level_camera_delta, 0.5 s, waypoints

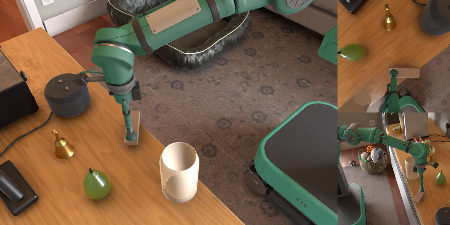R -126 695 522, 0 100 0, -19 0 98, 0. Camera 726, -2 75 66, 100 3 0

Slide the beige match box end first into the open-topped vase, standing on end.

R503436495484498498500
